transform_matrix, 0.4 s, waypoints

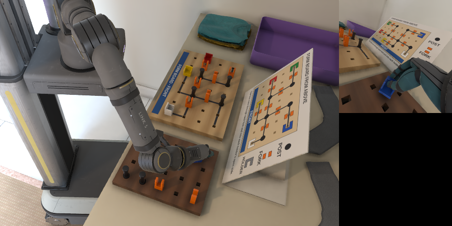R 441 -270 816, 20 43 -88, 95 11 28, 10, tips 14 28 105, 18 50 106, 4 51 105. Base. Camera 304 -762 1573, 4 65 -76, 100 0 6
matrix: -0.216 0.955 0.204 0.441 0.897 0.112 0.428 -0.270 0.386 0.275 -0.880 0.816; gripper: 0.010; thumb: 0.014 0.028 0.105; index: 0.018 0.050 0.106; middle: 0.004 0.051 0.105
base: 0.000 0.000 0.000

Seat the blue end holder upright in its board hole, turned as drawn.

matrix: -0.208 0.957 0.204 0.441 0.896 0.103 0.432 -0.270 0.392 0.272 -0.879 0.810; gripper: 0.000; thumb: 0.015 0.041 0.101; index: 0.017 0.040 0.102; middle: 0.004 0.048 0.104
